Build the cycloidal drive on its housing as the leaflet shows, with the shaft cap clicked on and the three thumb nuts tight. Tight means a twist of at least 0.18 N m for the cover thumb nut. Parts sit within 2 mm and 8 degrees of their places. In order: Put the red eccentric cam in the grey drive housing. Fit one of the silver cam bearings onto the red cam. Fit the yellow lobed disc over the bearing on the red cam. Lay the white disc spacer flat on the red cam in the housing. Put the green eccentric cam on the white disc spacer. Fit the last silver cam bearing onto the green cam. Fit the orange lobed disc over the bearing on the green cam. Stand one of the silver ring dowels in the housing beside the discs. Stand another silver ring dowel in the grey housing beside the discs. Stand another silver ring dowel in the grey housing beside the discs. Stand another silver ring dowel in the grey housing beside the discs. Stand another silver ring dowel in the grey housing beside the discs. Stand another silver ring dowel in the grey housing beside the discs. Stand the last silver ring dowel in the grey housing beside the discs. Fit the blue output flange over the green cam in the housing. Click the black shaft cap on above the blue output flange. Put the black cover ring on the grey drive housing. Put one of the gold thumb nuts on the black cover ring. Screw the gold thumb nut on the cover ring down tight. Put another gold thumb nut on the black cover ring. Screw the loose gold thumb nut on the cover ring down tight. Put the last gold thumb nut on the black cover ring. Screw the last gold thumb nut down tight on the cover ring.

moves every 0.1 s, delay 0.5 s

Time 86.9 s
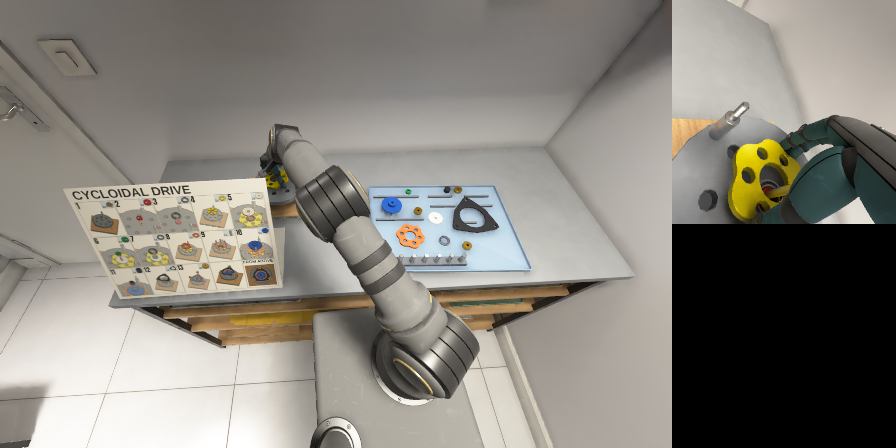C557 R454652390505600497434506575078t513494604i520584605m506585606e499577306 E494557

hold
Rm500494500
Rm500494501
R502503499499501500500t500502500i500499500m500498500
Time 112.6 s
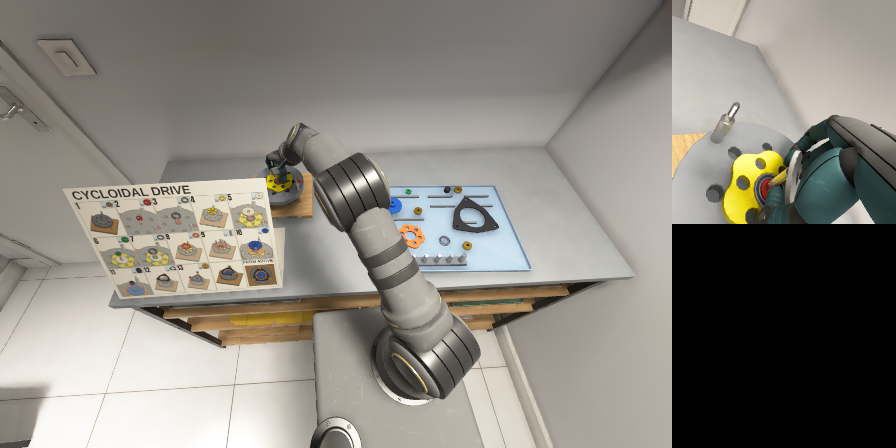C557 R456648389485598490435498576013t514522589i514557590m505538553e506569308 E494557

R501497500501500499500t501503499i501497499
Rt501503500i501497500
Ri500497500
R501499500t500503500i500497500
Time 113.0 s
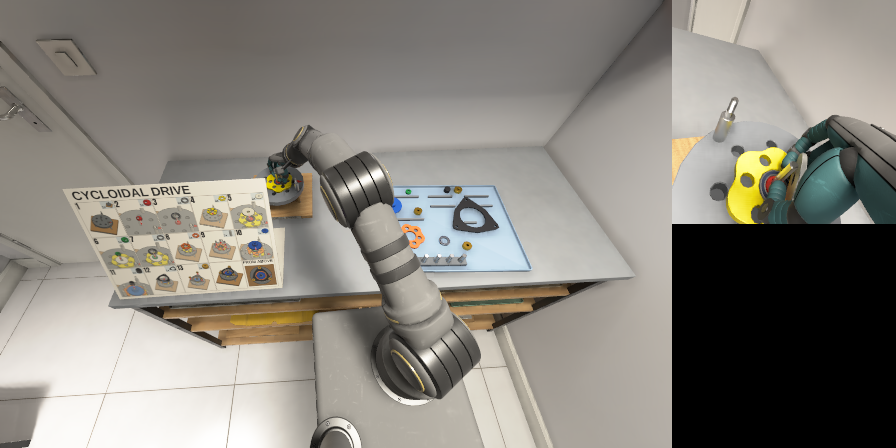C557 R456649389482597486435499576006t514526589i515552590m505538553e508571311 E494557

Rt500502500
Rt500498501i500501501m500500501
Rt498489504i498510502m500499505
R501499500t498483503i498519502m500499507
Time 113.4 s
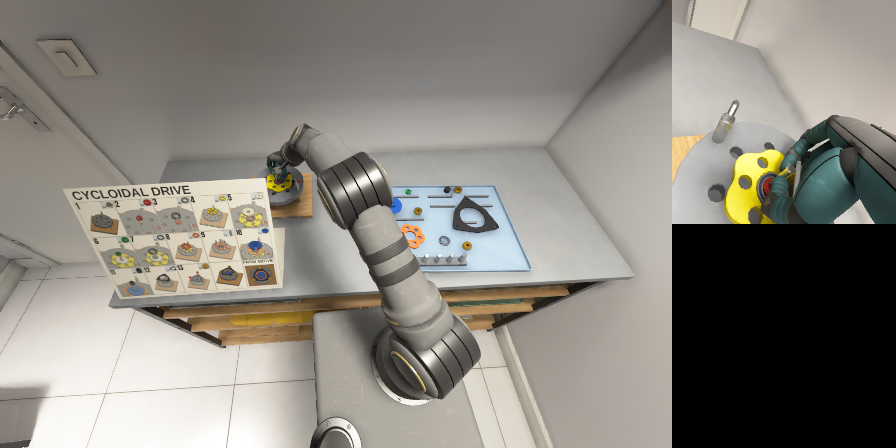C557 R456648389484598488435498576001t515530588i516549589m505538553e507570310 E494557

Rt497482501i498519500m500501506
Rt499487499m500500503
Rt499493499i499505499m500500503
Rt500497499m500500504
Rm500500504
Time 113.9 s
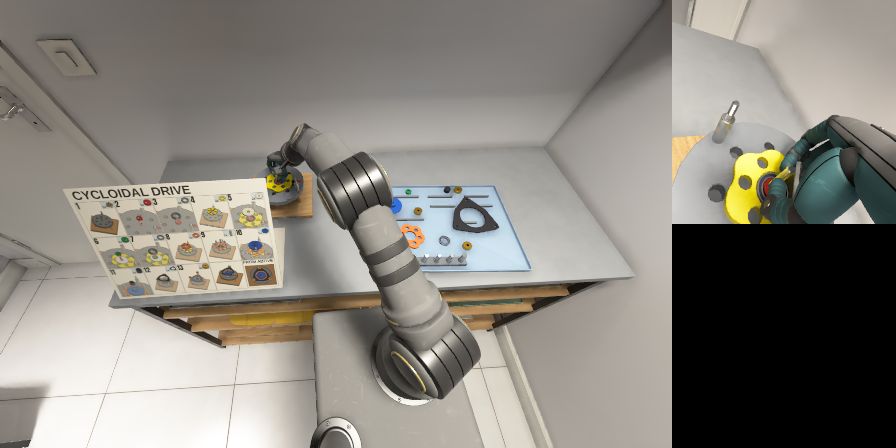C557 R456648389484598488435498576007t514526591i515554591m505537555e507570310 E494557

Rm500500505
R500500499
R500499499
hold
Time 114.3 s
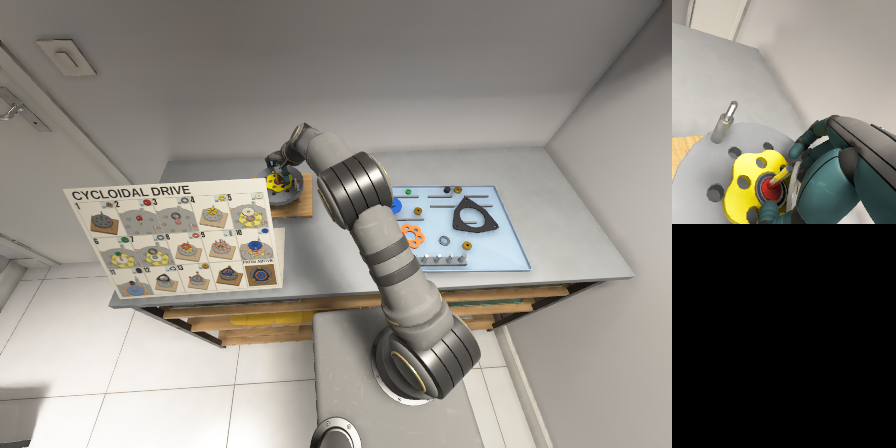C557 R456648389484598488435498576031t512510591i513569591m505537560e507570310 E494557

R499499499m500501502
R499498499
R499497499
R500495500
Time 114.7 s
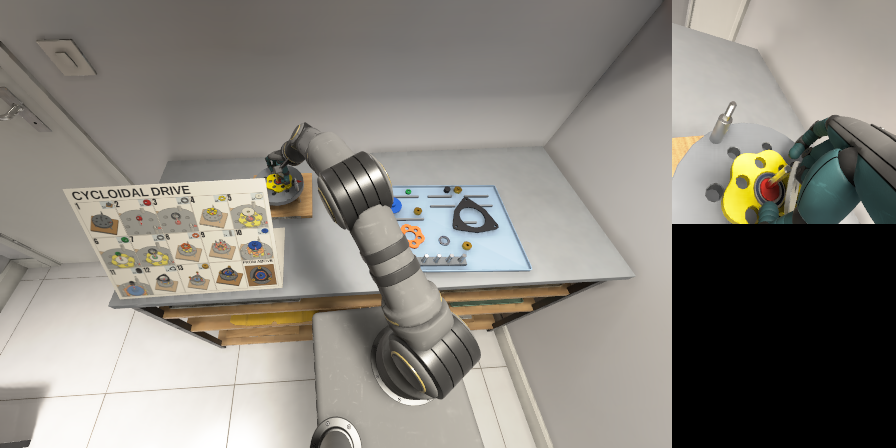C557 R456648389484598488435498576031t513510591i513569591m505536563e507570310 E494557

R500493500m500500499
R500491500m500500499
R501489500501500499500m500500498
R501487500502500497500
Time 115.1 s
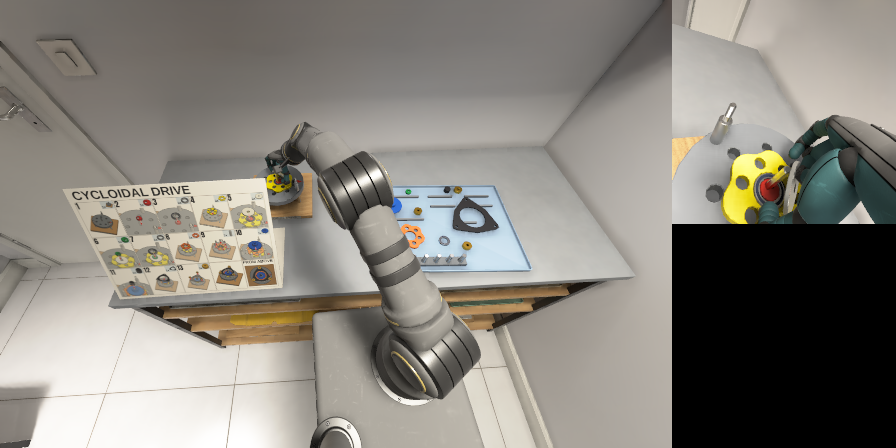C557 R456647389484598488435498576031t513510591i513569591m505537564e507570309 E494557

R501486500504500495500
R500486499506500492500
R500488499506500491500
R499489499507500491500
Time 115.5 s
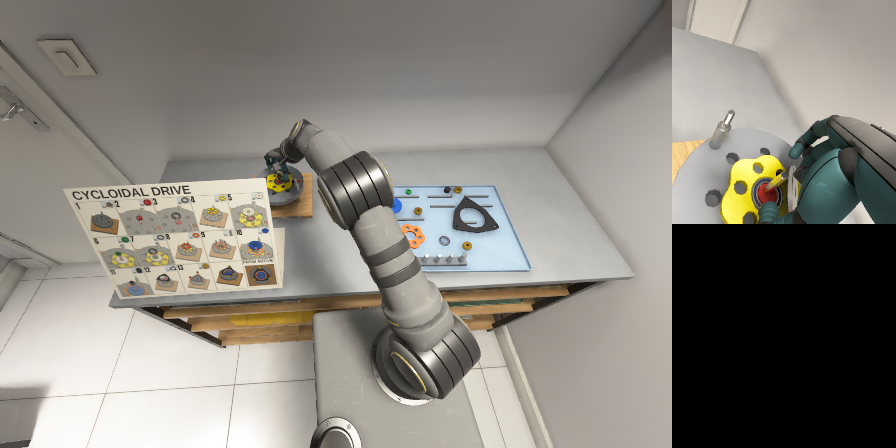C557 R456645389484598488435498576031t513510591i513569591m505537564e507569309 E494557

R499490500506500492500
R499492499505500493500
R500494500
hold
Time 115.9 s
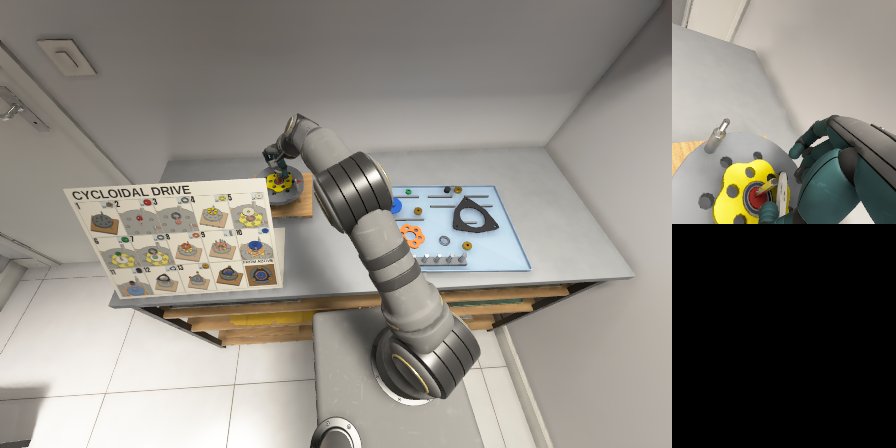C557 R456641389490599492435499576031t513510591i513569591m505537563e506567306 E494557

R501498500501500499500
hold
hold
hold
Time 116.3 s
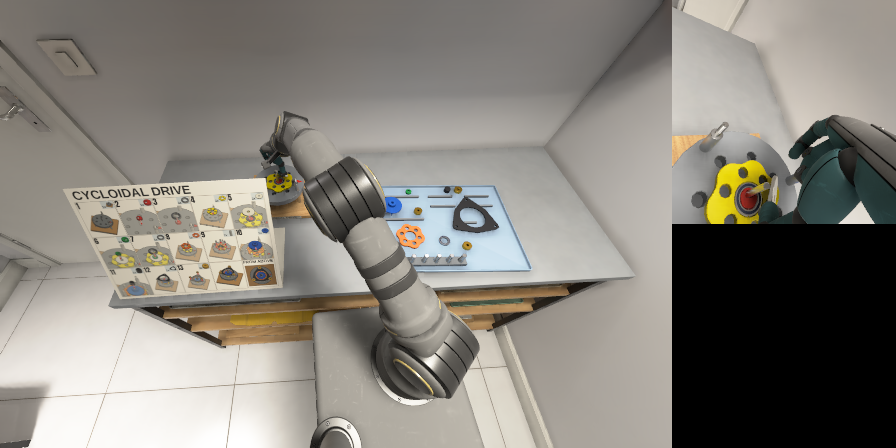C557 R456638389499600499435500576031t513510591i513569591m505537563e503566303 E494557

R502501502498498502500
R504502504495495504500
R506504507492492507500
R507505508490489509500
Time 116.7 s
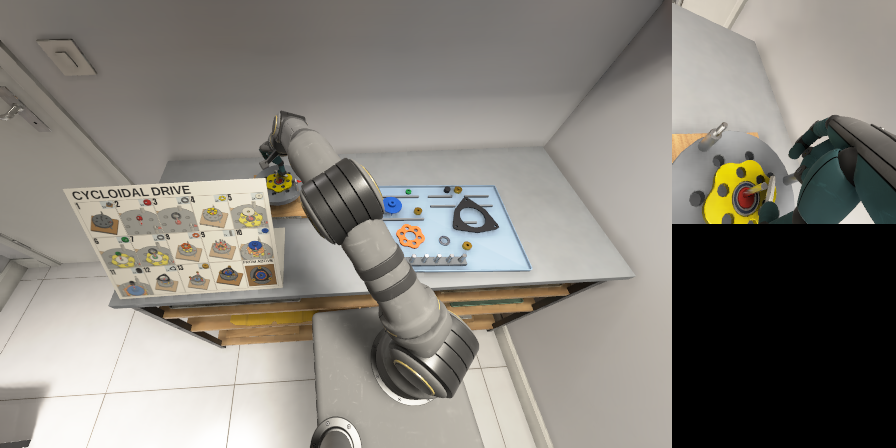C557 R456638389500600500435500576031t513510591i513569591m505537563e502566302 E494557

R507506509489487510500
R507506510488486511500
R507506510488486511500
R507506510488487511500
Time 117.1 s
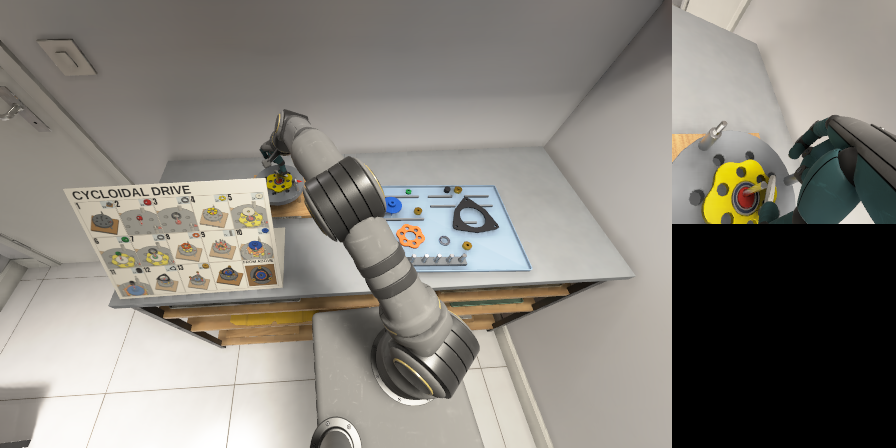C557 R456641389498600497433501574031t513510591i513569591m505537563e503569302 E494557

R506504508490489509500
R505503506493492507500
hold
R502501501498498502500
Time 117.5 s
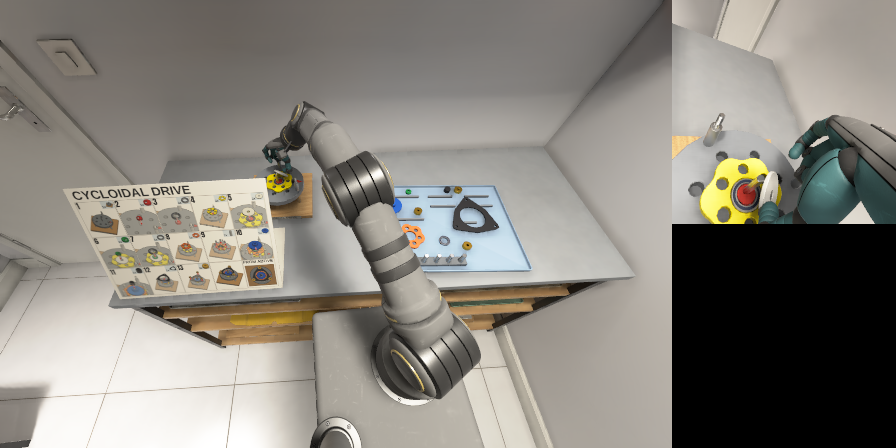C557 R458640392489598484423502564031t513510591i513569591m505537563e508572312 E494557

hold
hold
hold
R501503500500501500500
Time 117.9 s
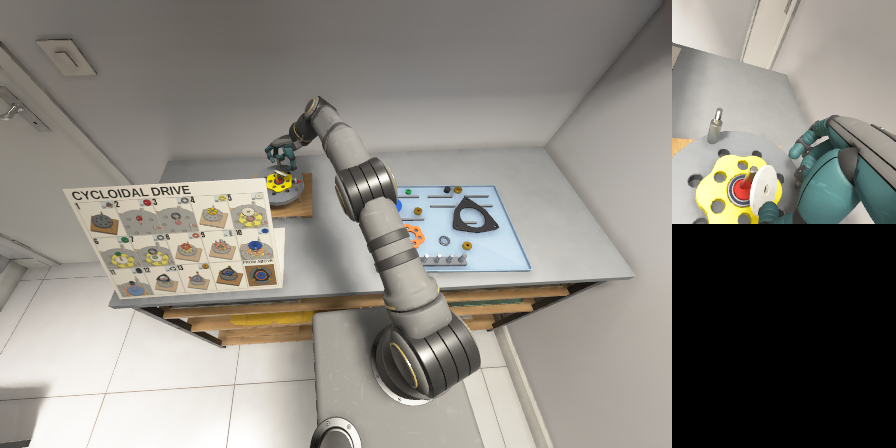C557 R460641394482594472416500554031t513510591i513569591m505537563e513583321 E494557

R501506499
R500510498
R499512497500501500500
R499513497
R498513496
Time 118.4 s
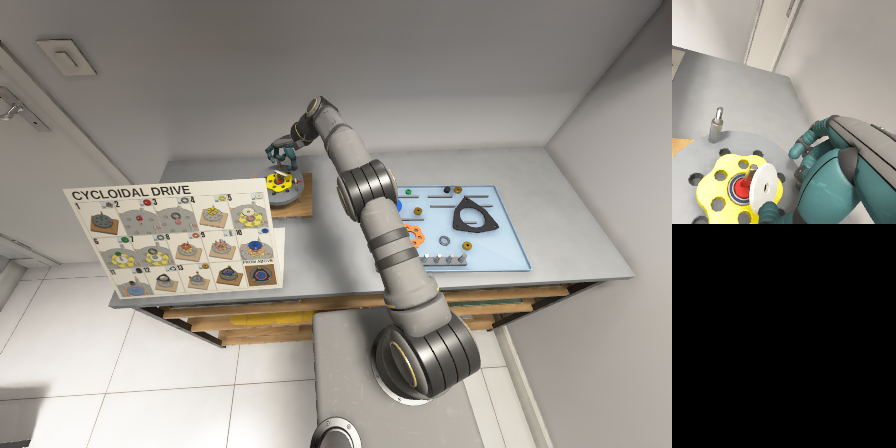C557 R460642394482594471415500553031t513510591i513569591m505537563e514585322 E494557

R499511497
R499507498
R500504499
hold
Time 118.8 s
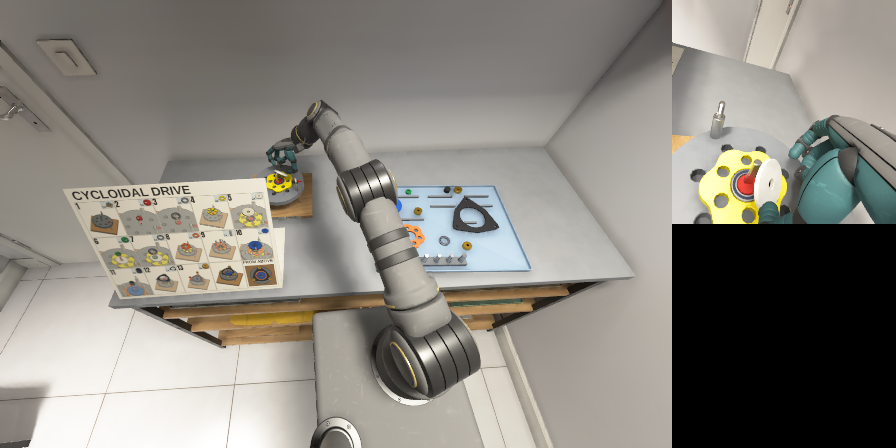C557 R460645394482594471416500554031t513510591i513569591m505537563e513585322 E494557

hold
hold
R501499500t500502500i500497500
Rt501505500i501495501
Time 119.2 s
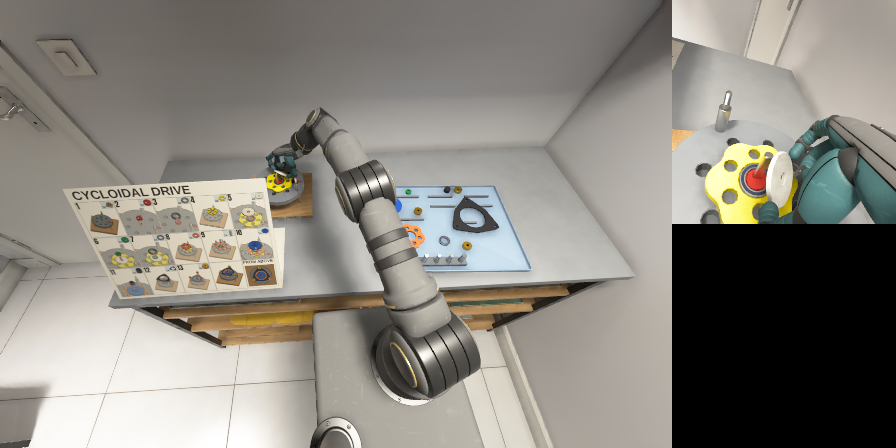C557 R459648393481594471416500554031t513510591i513569591m505537563e513585322 E494557

hold
Rt501505500i501495500
Rt500501500i500498499
Rt500503499i500496498m500499498
Rt500505499i500495498m500500497
